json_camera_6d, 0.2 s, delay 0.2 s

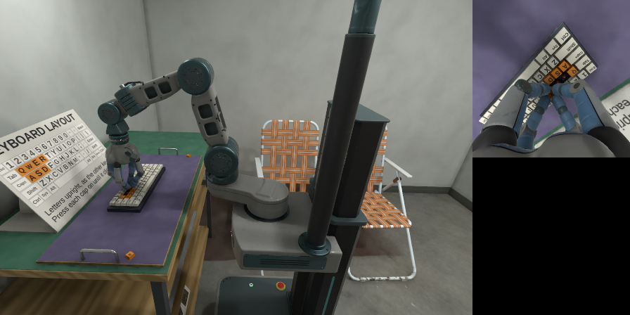R -389 91 867, -2 90 43, -100 -3 1, 11, tips 0 -16 157, 15 0 157, 0 15 157, -15 0 157. Base. Camera 529, 2 -90 -43
{"arm": {"position": [-0.389, 0.091, 0.867], "rotation": [-0.017, 0.431, -0.902, -1.000, -0.027, 0.005], "gripper": 0.011, "thumb": [0.000, -0.016, 0.157], "index": [0.015, 0.000, 0.157], "middle": [0.000, 0.015, 0.157], "ring": [-0.015, 0.000, 0.157]}, "base": [0.000, 0.000, 0.000]}

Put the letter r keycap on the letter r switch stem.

{"arm": {"position": [-0.390, 0.092, 0.868], "rotation": [-0.016, 0.431, -0.902, -1.000, -0.028, 0.005], "gripper": 0.017, "thumb": [0.000, -0.020, 0.157], "index": [0.018, 0.000, 0.157], "middle": [0.000, 0.018, 0.158], "ring": [-0.019, 0.000, 0.157]}, "base": [0.000, 0.000, 0.000]}
